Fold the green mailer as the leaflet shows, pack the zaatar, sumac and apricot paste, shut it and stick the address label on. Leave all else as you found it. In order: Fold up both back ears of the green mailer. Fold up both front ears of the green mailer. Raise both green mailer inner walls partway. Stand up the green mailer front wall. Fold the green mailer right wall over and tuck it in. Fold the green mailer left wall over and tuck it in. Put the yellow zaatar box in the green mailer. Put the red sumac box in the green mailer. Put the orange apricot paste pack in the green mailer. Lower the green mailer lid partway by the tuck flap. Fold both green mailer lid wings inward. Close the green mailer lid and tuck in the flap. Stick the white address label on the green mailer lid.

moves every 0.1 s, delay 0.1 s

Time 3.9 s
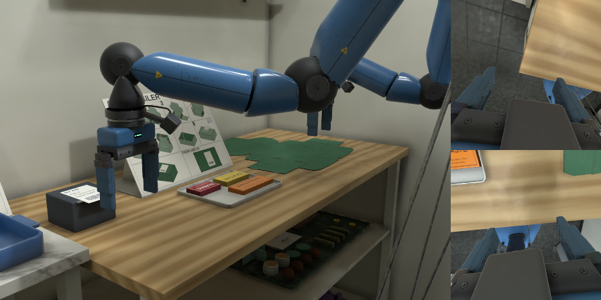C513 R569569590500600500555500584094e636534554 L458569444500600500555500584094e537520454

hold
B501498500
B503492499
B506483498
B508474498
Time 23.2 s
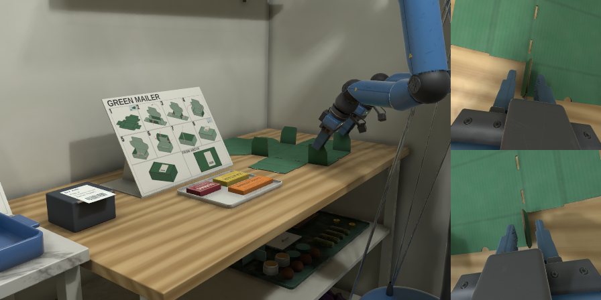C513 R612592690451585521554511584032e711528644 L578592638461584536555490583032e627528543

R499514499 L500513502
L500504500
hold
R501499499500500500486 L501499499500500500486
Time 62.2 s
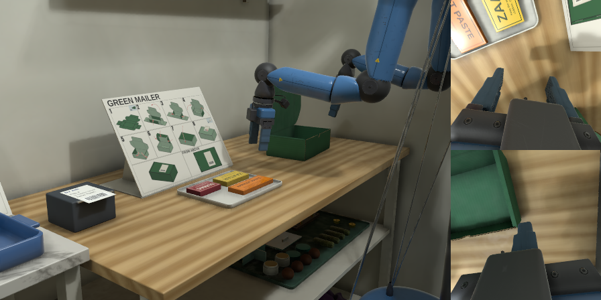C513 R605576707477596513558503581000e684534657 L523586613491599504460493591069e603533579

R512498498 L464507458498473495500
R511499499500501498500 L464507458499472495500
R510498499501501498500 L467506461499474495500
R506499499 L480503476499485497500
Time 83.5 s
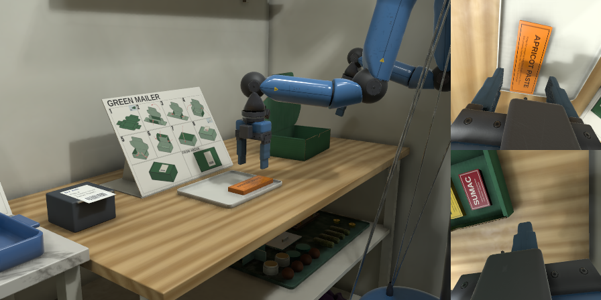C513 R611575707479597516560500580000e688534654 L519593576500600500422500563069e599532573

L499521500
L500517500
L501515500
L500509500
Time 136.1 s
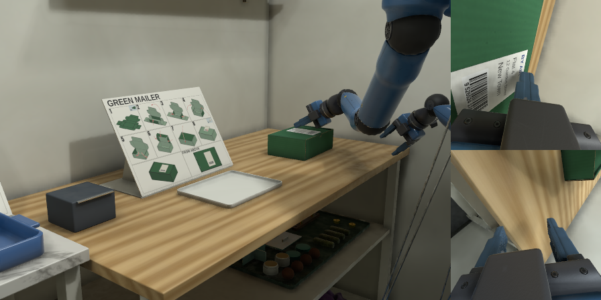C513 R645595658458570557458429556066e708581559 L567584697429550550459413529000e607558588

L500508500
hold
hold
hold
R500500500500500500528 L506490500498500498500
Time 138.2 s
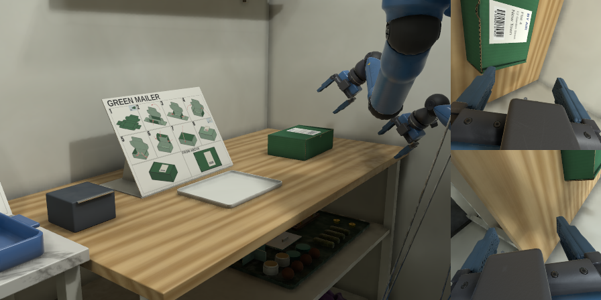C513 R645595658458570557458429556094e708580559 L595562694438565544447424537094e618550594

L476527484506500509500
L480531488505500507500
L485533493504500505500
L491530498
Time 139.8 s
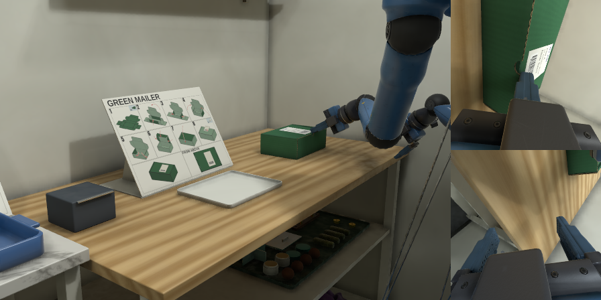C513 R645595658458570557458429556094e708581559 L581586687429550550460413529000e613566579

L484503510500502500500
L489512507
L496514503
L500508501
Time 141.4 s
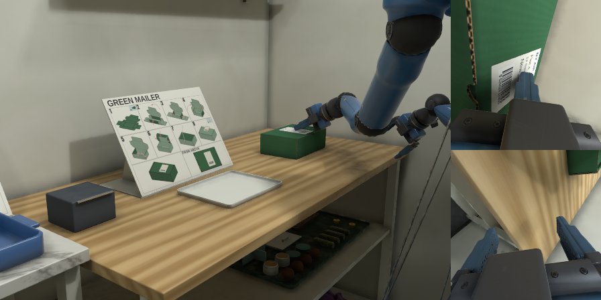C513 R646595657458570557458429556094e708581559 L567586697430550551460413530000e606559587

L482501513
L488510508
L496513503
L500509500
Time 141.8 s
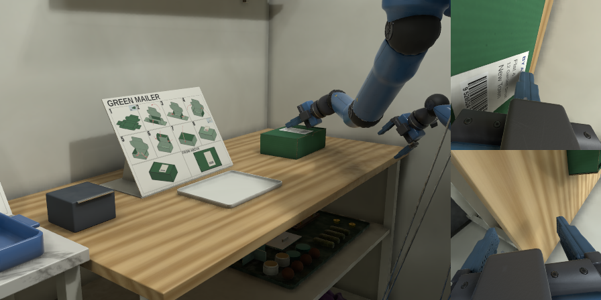C513 R645595658458570557458429556094e708581559 L560586702430550551460414530000e603553592

hold
hold
hold
L500509499
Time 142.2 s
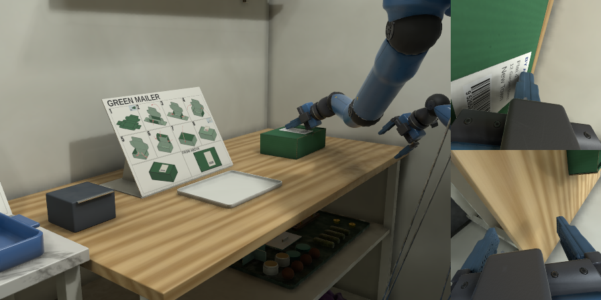C513 R645595657458570557458429556094e708580559 L560586702430549552460413529000e603553592

L500511499
L500512499
hold
hold
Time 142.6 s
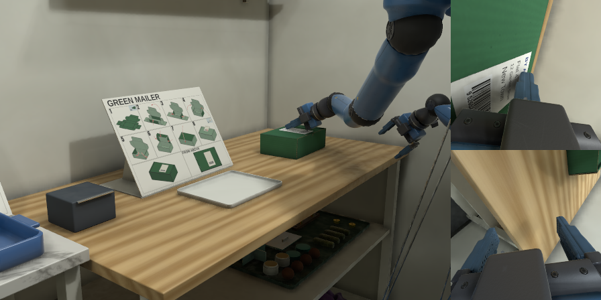C513 R646594657458570557458429556094e708580559 L560586702430548552461412528000e603552593

L500500500
L501488500498500498540
L512477499497500497540
L526472496496500495540
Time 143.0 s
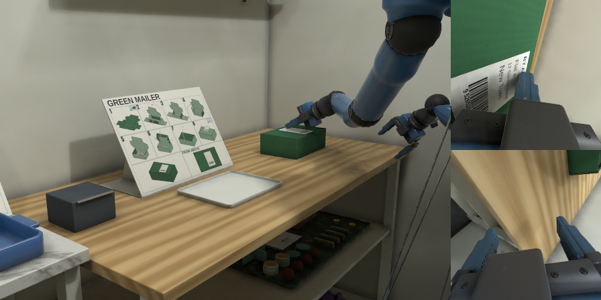C513 R645595658458570557458429556094e708581559 L560584703430550551460413529000e603553592

L534471495496500495540
L535473495496500495540
L535475496496500494540
L534475496496500494540
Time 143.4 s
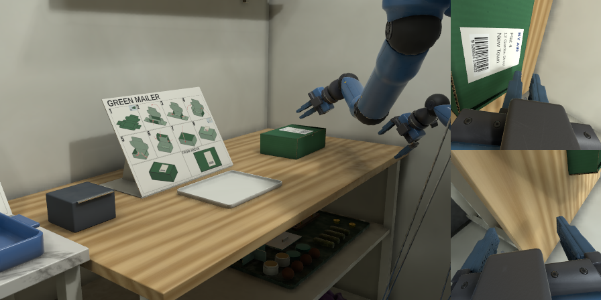C513 R645595657458570557458429556094e708581559 L573572701434558549454418534023e608551594

L534474495496500494540
L532475495496499495540
L520484497497499497528
hold
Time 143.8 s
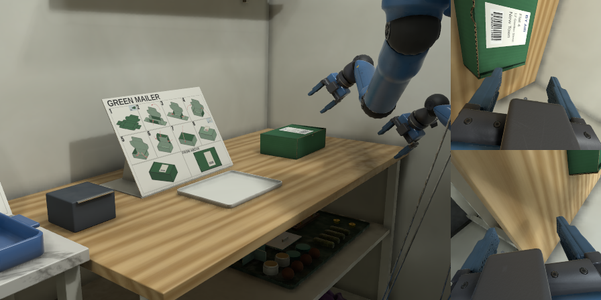C513 R645595658458570557458429556094e708581559 L588561699440566545447425539081e614546597

hold
hold
hold
hold
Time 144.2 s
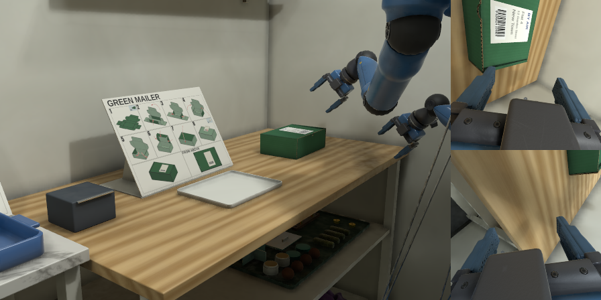C513 R645595658458570557458429556094e708581559 L590560699440567544446426540094e615545597

hold
hold
L500500500
hold
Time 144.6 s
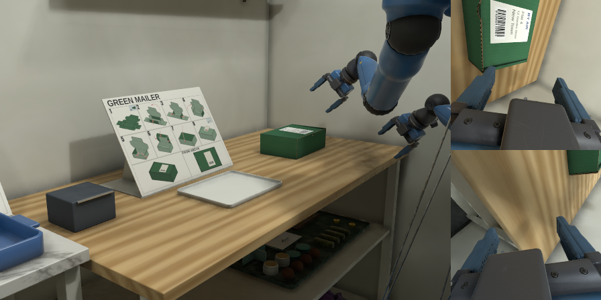C513 R645595658458570557458429556094e708581559 L590560699440567544446426540094e615545597

hold
hold
hold
hold
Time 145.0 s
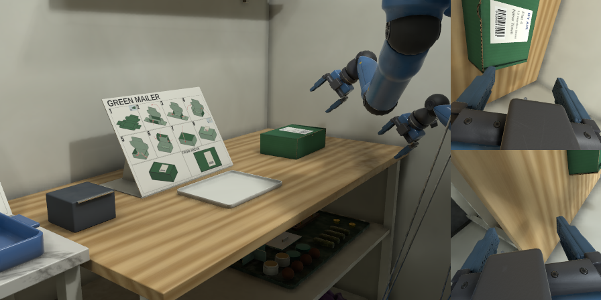C513 R645595658458570557458429556094e708581559 L590560699440567544446426540094e615545597

hold
hold
hold
hold
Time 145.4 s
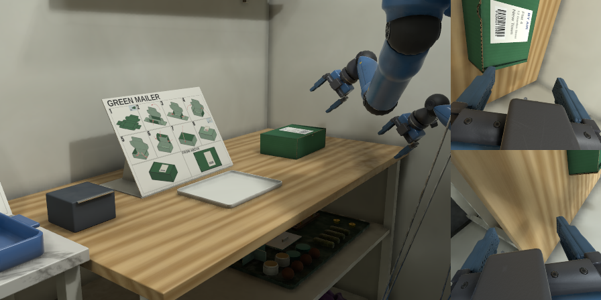C513 R645595658458570557458429556094e708581559 L590560699440567544446426540094e615545597

done
